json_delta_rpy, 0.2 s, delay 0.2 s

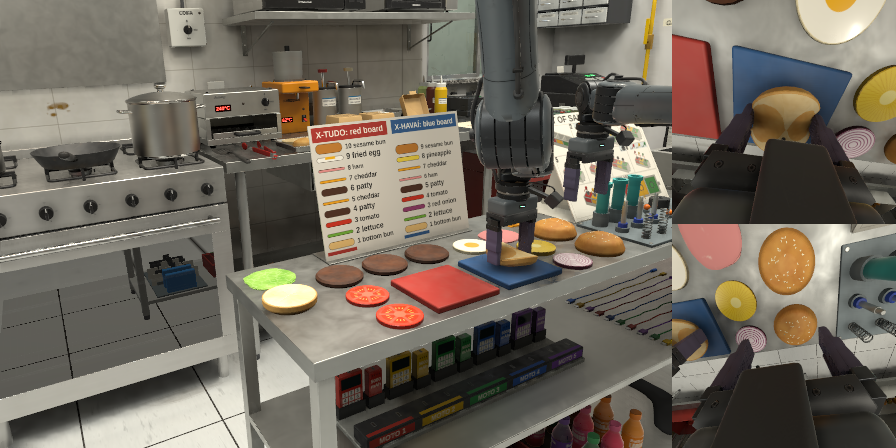R 285 -323 933, 0 0 -100, 0 -100 0, 94. L 280 -86 838, 0 -1 -100, 0 -100 1, 79. Base. Camera -453 735 1246, 83 -46 -30, -50 -87 -3

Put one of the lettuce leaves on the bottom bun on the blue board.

{"left": {"position": {"x": 0.0, "y": 0.0, "z": 1.9}, "grip": 1.00}}
